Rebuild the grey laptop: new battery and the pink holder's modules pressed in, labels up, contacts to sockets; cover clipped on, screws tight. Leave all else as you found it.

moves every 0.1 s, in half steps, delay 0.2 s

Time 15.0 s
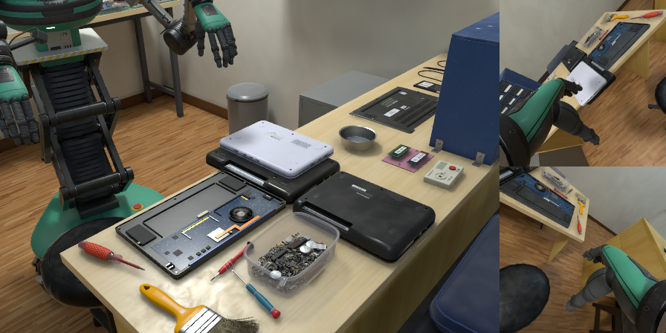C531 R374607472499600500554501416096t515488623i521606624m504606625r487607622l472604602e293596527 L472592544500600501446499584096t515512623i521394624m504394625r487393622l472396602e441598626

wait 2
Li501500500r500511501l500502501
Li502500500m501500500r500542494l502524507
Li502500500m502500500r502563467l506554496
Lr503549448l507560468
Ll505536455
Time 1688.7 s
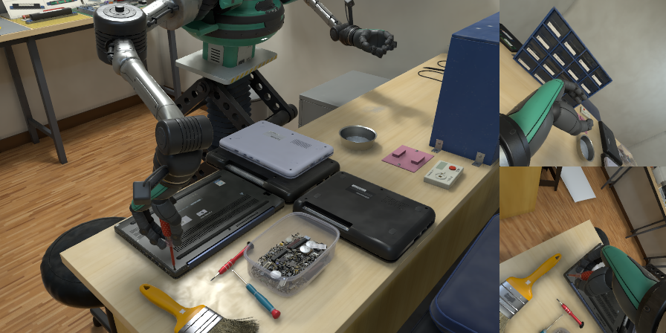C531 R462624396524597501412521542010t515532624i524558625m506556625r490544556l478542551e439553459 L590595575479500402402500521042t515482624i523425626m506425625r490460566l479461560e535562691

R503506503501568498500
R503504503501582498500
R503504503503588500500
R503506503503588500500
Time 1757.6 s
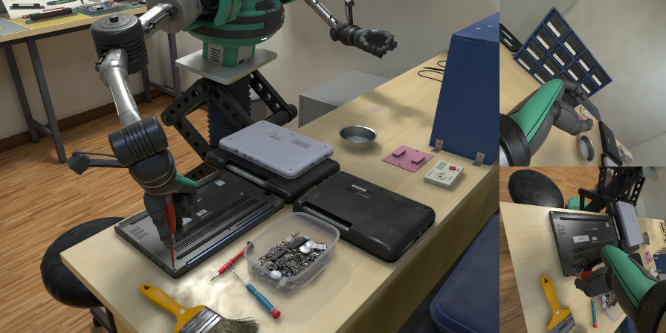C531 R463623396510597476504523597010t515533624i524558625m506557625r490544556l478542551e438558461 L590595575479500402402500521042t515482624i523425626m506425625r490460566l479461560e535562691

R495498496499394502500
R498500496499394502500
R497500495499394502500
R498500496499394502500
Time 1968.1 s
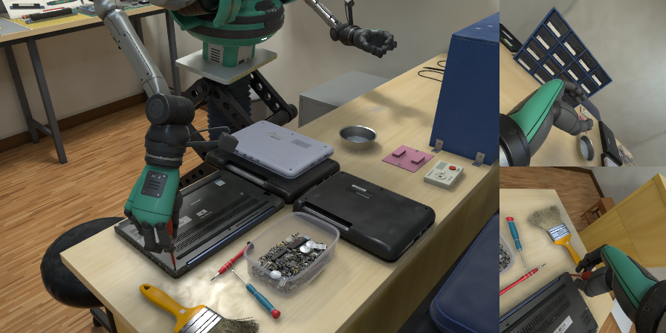C531 R462624395497598522470520407010t516533624i525558625m505556625r490544556l478542550e430525467 L590595575479500402402500521042t515482624i523425626m506425625r490460566l479461560e535562691

R499506502500548500500
R499506502500558500500
R499506502502560501500
R499506502502554501500
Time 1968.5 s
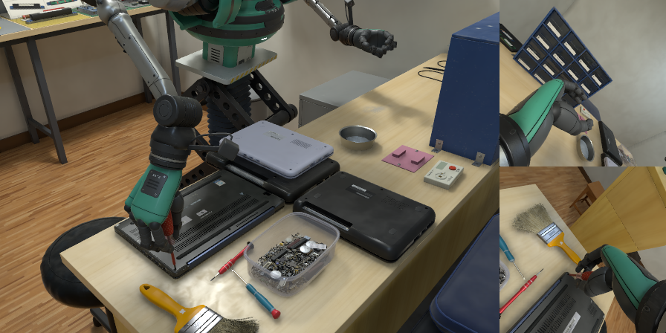C531 R462624395503598521447519417010t515533624i525558625m505556625r490544556l478542550e431527466 L590595575479500402402500521042t515482624i523425626m506425625r490460566l479461560e535562691

R499504502500534500500
R499504502500514500500
Ri497490497m501495498
hold
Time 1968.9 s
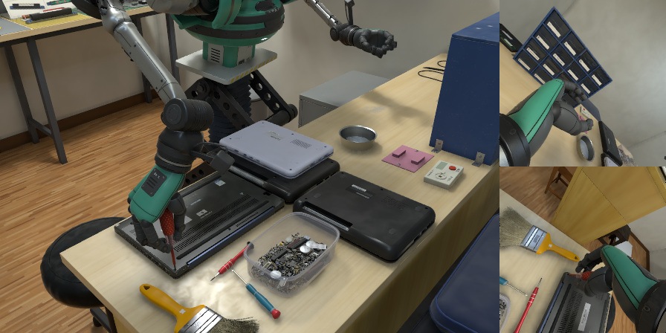C531 R462624396509598519424519437010t515532624i525558625m505556625r490544556l478542550e432532464 L590595575479500402402500521042t515482624i523425626m506425625r490460566l479461560e535562691

R500506500502502501500
R500506500502516501500
R499506502501532498500
R500506503501548498500
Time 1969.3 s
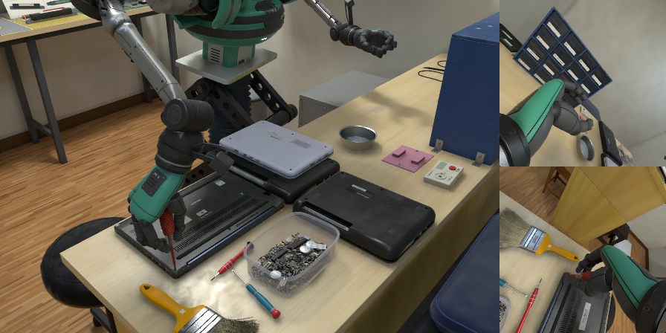C531 R462624396509598519423519439010t516532624i524558626m507556625r490544556l478542550e432533464 L590594575479500402402500521042t515482624i523425626m506425625r490460566l479461560e535562691

R500504503502558501500
R500504503502560501500
R500506503500554500500
R500506503500534500500
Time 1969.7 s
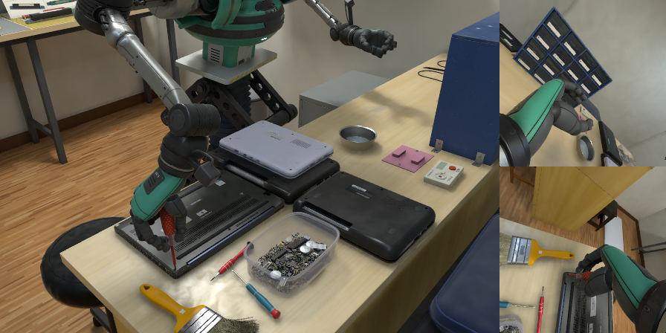C531 R462624396516598515407519470010t515532624i524558626m507556625r490544556l478542550e433539462 L590595575479500402402500521042t515482624i523425626m506425625r490460566l479461560e535562691

hold
hold
R499504502502504501500
R499504502502516501500
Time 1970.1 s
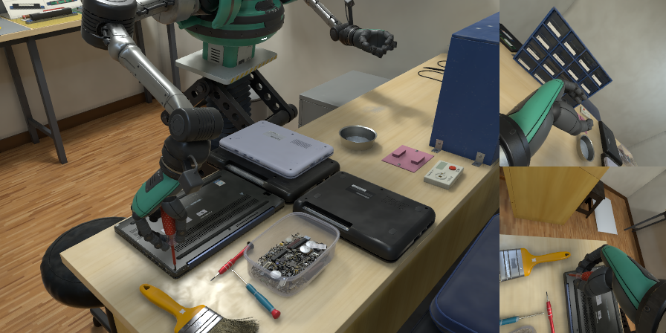C531 R463624396518598511403520489010t515532624i524558626m507556625r490544556l478542550e434546462 L590594575479500402402500521042t515482624i523425626m506425625r490460566l479461560e535562691

R500506500500532500500
R500506500500548500500
R500504503500558500500
R502504501502560501500
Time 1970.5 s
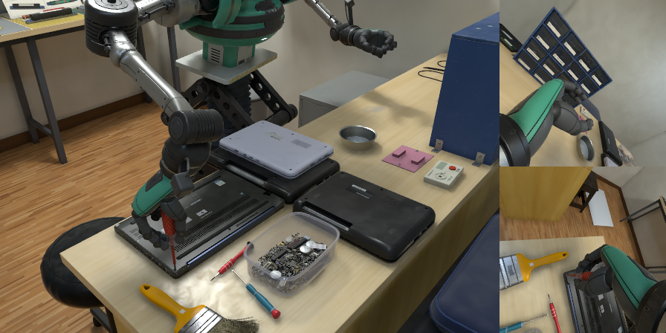C531 R463624396520598508402519505010t515532624i524558626m507556625r490544556l478542550e434549461 L590595575479500402402500521042t515482624i523425626m506425625r490460566l479461560e535562691

R502504501502556501500
R502504501500536500500
hold
hold
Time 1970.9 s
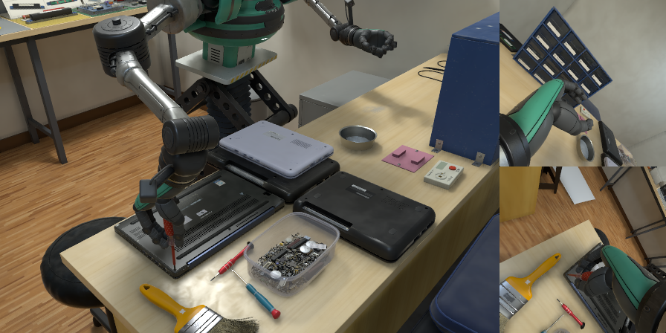C531 R463624396521598500412519543010t515532624i524558626m507556625r490544556l478542550e439559460 L590595575479500402402500521042t515482624i523425626m506425625r490460566l479461560e535562691

R500504500500502500500
R500506500500516500500
R500506500501532498500
R503504500503548500500
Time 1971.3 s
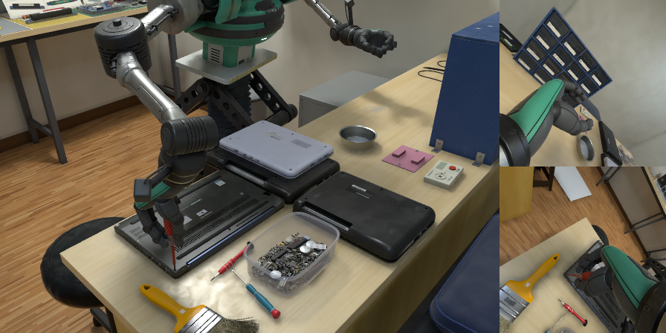C531 R463624397521598499414519546010t515532624i524558626m507556625r490544556l478542550e439560460 L590594575479500402402500521042t515482624i523425626m506425625r490460566l479461560e535562691

R503504500502558501500
R502506501500560500500t502517494i498491496
R502506501500554500500
R500504500500534500500
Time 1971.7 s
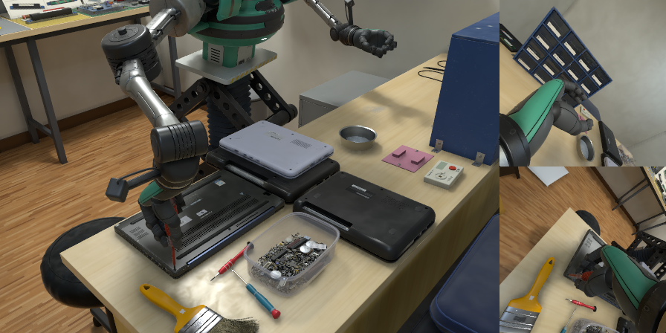C531 R463625396519598492435519574010t515532624i524558626m507556625r490544556l478542550e443563460 L590595575479500402402500521042t515482624i523425626m506425625r490460566l479461560e535562691

hold
hold
hold
R500504500502510501500
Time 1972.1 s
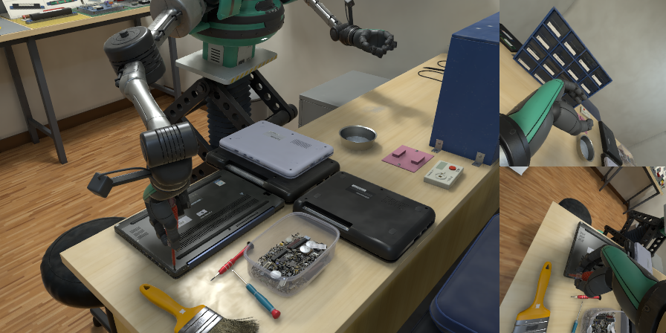C531 R463625396517598488451519585010t516532624i524558625m507556625r490544556l478542550e444564459 L590595575479500402402500521042t515482624i523425626m506425625r490460566l479461560e535562691

R500506500502524501500
R500506500500540500500
R501504498500554500500
R500504497500562500500
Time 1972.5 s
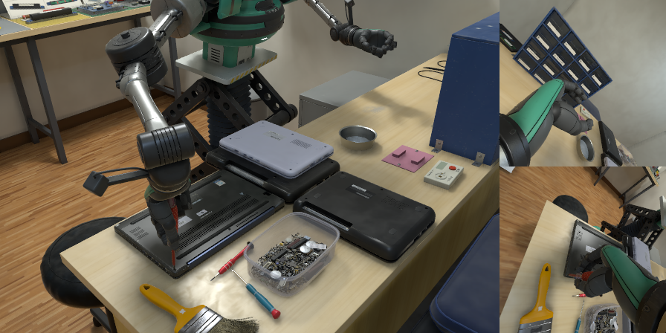C531 R463625396516598486461519590010t516532624i524558625m507556625r490544556l478542550e445565459 L590595575479500402402500521042t515482624i523425626m506425625r490460566l479461560e535562691

R501504498501560498500
R500504500503546500500
R500504500502524501500
hold
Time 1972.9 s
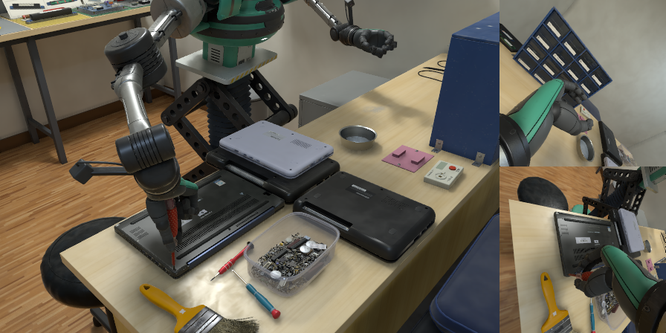C531 R464625396509598481501519598010t516532624i524558625m507556625r490544556l478542550e444565460 L590595575479500402402500521042t515482624i523425626m506425625r490460566l479461560e535562691

hold
R497492500
R497484500500492500500
R497484500498456499500
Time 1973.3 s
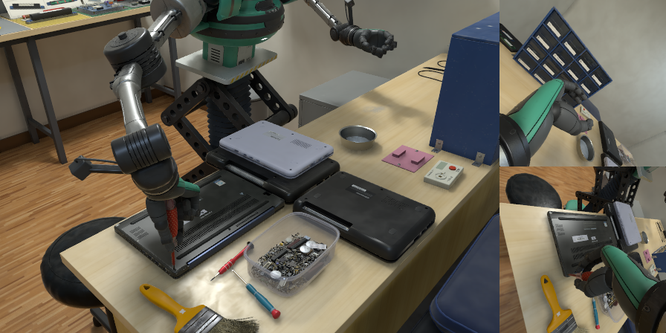C531 R464625396507598480507519598010t516532624i524558625m507556625r490544556l478542550e444565460 L590595575479500402402500521042t515482624i523425626m506425625r490460566l479461560e535562691

R499492502498418499500
R499498502499398502500
R500500500499394502500
R498500499499394502500
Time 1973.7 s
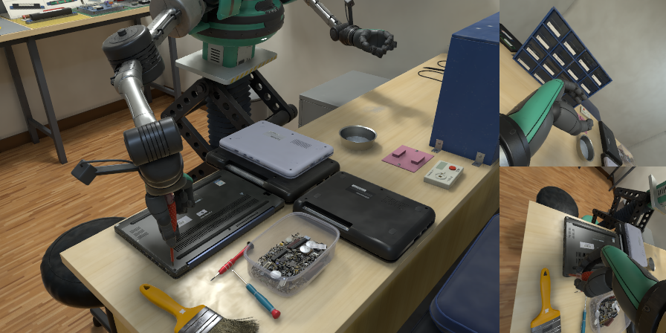C531 R463622396515598484468520593010t516532624i524558625m507556625r490544556l478542550e444564459 L590594575479500402402500521042t515482624i523425626m506425625r490460566l479461560e535562691

R497500497500394500500
R497500497500394500500
R498498499498394499500
R498498499498394499500
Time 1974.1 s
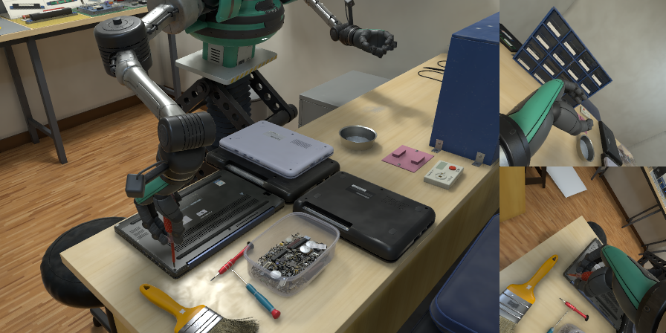C531 R463623396522598499412520543010t516532624i524558625m507556625r490544556l478542550e439559460 L590594575479500402402500521042t515482624i523425626m506425625r490460566l479461560e535562691

R500498497500394500500
R500500497500396500500
R498500496498396499500
R498498496498394499500
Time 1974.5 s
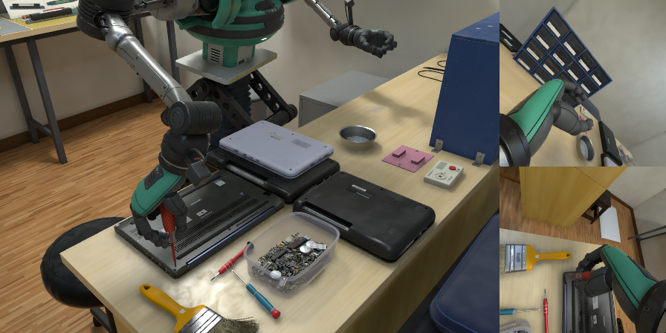C531 R463622396516598515407520469010t516532624i524558625m507556625r490544556l478542550e433542462 L590594575479500402402500521042t515482624i523425626m506425625r490460566l479461560e535562691

R499496494498394499500
R501498496498396499500
R501498496498396499500
R501498496498400499500
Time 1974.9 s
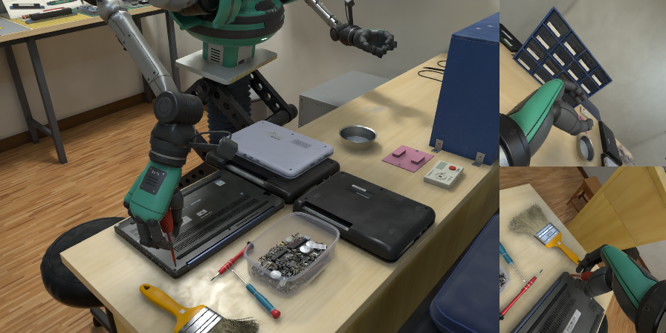C531 R462623395501597522455521413010t516532624i524558625m507556625r490544556l478542550e431526466 L590594575479500402402500521042t515482624i523425626m506425625r490460566l479461560e535562691

R502498494498406499500
R502498494497434497500t501517495i499492497m499495497
hold
R500500500500494500500
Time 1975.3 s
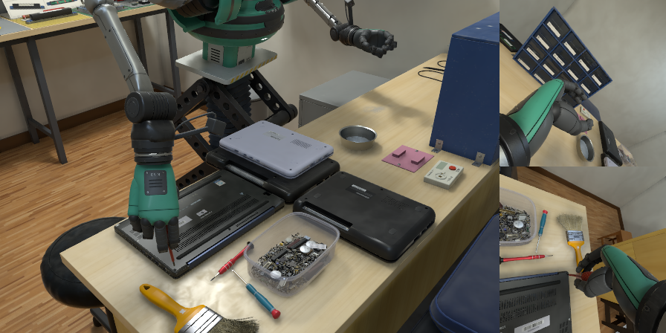C531 R462623395486597518522521405010t516532624i524558625m507556625r490544556l478542550e428523470 L590594575478500402402500522042t515482624i523425626m506425625r490460566l479461560e535562691

hold
hold
R500502500
R500508500
R500510500
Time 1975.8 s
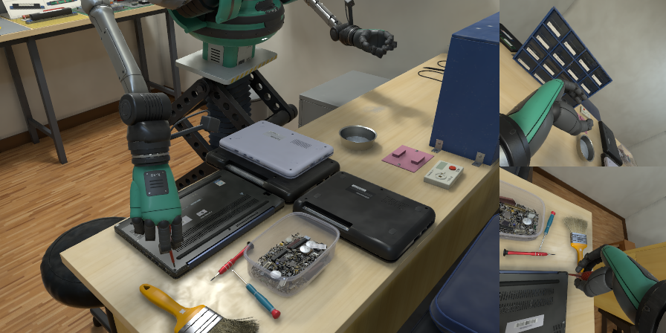C531 R462623394486597517528521406010t516533624i525558625m506556625r490544556l478542550e427523470 L590595575478500402402500522042t515482624i523425626m506425625r490460566l479461560e535562691

R500506500
R500502500
hold
hold
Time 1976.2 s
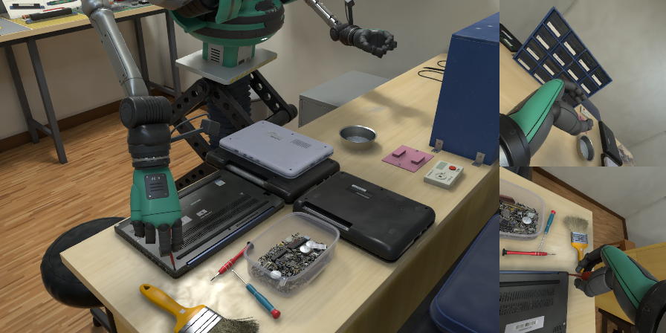C531 R462624394486597517528521406010t516533624i525558625m506556624r490544556l478542550e427524470 L590595575479500402402500521042t515482624i523425626m506425625r490460566l479461560e535562691

R502502501
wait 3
R502498501
hold
R500498500
hold
hold
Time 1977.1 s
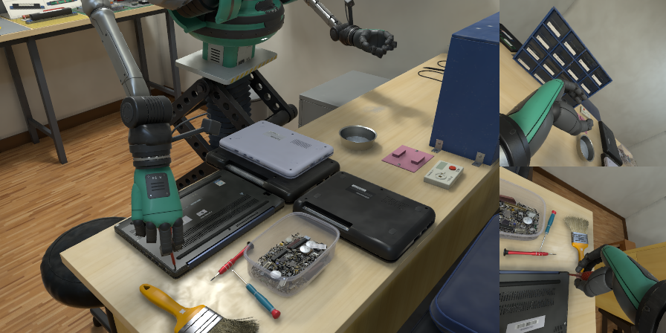C531 R462624395486597517528521406010t516533624i525558625m506556624r490544556l478542550e427524470 L590595575479500402402500521042t515482624i523425626m506425625r490460566l479461560e535562691

R500500500
hold
hold
hold
R500502500
hold
hold
hold
R498500499
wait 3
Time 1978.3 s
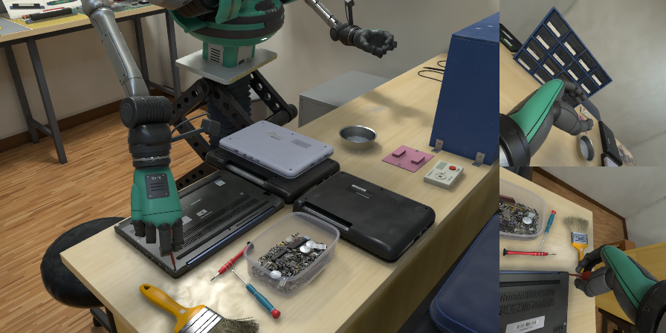C531 R462624394486597517528521406010t516533624i525558625m506556624r490544556l478542550e427524470 L590595575479500402402500521042t515482624i523425626m506425625r490460566l479461560e535562691

R500502500500508500500
R502502501500522500500
R500504503500540500500
R499504504501554498500
R499504504501560498500
